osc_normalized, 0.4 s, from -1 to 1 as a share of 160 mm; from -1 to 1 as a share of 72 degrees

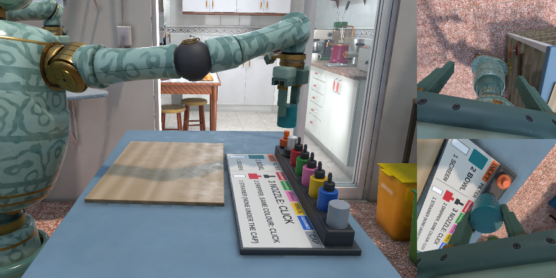R 301 -755 173, 2 1 -100, 92 -40 1, 50. L 440 130 231, 0 0 -100, 0 -100 0, 110. Base. Camera -680 -855 384, 91 30 -30, 32 -95 1

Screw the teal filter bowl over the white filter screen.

[-0.034, -0.101, -0.067, 0.002, 0.003, 0.046, 0.16, 0.000, 0.000, 0.000, 0.000, 0.000, 0.000, -1.00, -0.002, 0.000, 0.000]
